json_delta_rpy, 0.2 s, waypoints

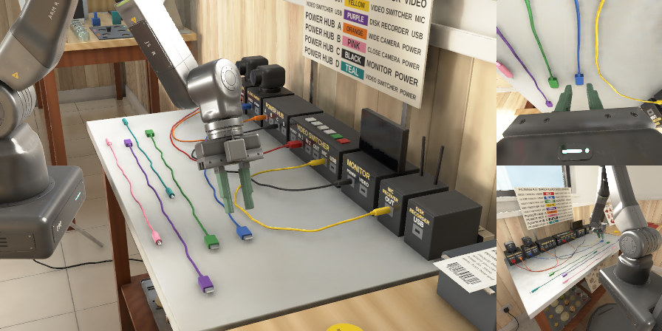R 518 -114 53, 19 -41 -89, 91 42 0, 28. Camera 549 -1052 534, -1 92 -40, 100 1 0

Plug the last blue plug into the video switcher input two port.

{"arm": {"position": {"x": 0.5, "y": 1.0, "z": -2.3}, "rotation": {"roll": -0.2, "pitch": 0.0, "yaw": -0.4}}}
